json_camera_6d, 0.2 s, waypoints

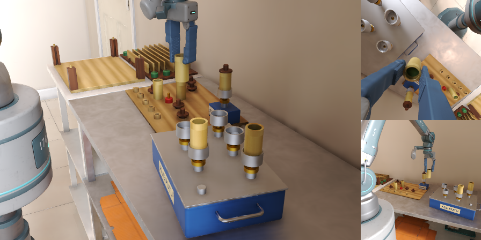R -10 -167 1068, 2 90 44, -72 -29 63, 36. Base. Camera 572, -1 -90 -43
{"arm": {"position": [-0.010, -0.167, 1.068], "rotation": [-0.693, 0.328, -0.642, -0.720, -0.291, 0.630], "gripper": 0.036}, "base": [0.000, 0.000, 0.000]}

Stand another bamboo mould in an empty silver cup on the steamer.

{"arm": {"position": [-0.004, -0.174, 1.001], "rotation": [-0.694, 0.320, -0.645, -0.720, -0.287, 0.632], "gripper": 0.026}, "base": [0.000, 0.000, 0.000]}
